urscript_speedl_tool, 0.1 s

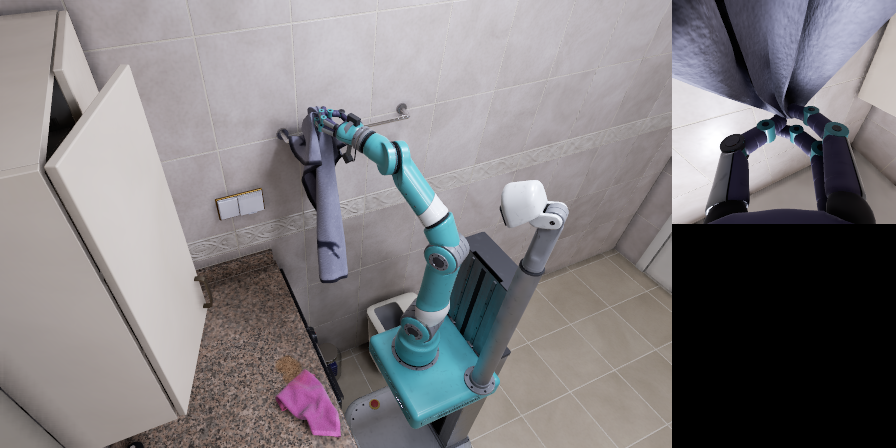R -32 538 987, -72 -12 68, -69 0 -73, 0, tips 0 -5 118, 10 10 122, -10 -5 117. Camera 2155, 0 68 73, 100 0 0

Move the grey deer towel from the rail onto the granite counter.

speedl(in_tool([0.051, 0.211, 0.097, -0.50, 0.02, 0.03]), a=5)
rq_move(255)
set_thumb([0.000, 0.000, 0.000])
set_index([0.000, 0.000, 0.000])
set_middle([0.000, 0.000, 0.000])
